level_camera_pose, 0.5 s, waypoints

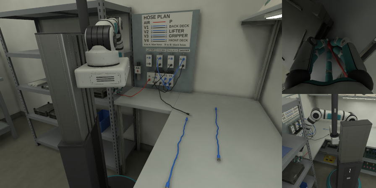R -260 516 1371, -37 83 41, 56 55 -62, 27, tips 0 -21 147, 20 -7 147, 13 17 147, -13 18 146, -20 -7 147. Base. Camera 530, -1 37 93, 100 2 0
R435629593463583541556555438027t500500500i500500500m500500500r500500500l500500500 B500500500

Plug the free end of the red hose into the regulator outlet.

R435629593465585540556553437017t500504500i496501500m498496500r502498499l503501500
